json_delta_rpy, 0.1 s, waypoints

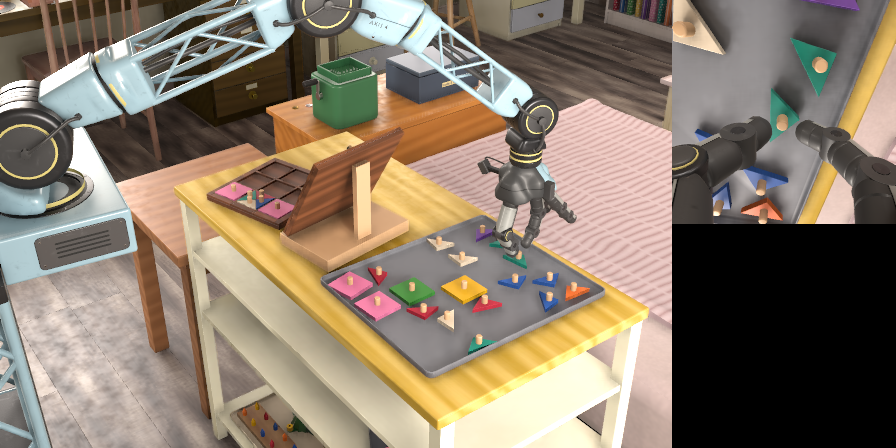R 893 -148 49, 1 -1 -100, 95 30 0, 20, tips 0 -23 176, 30 126 156, 0 20 178, -30 126 156. Base. Camera -34 -1352 983, 35 79 -51, 90 -43 -4

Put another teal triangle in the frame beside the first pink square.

{"arm": {"position": {"x": 1.0, "y": -0.1, "z": -10.1}, "rotation": {"roll": 0.0, "pitch": 0.0, "yaw": 0.5}, "thumb": {"thumb_x": 0.0, "thumb_y": 0.1, "thumb_z": 0.1}, "index": {"index_x": 0.0, "index_y": 1.9, "index_z": -1.9}, "middle": {"middle_x": 0.0, "middle_y": -0.1, "middle_z": 0.0}, "ring": {"ring_x": 0.0, "ring_y": 2.4, "ring_z": -2.7}}, "base": {"forward": 0.4, "left": 0.0, "turn_left": 0.0}}
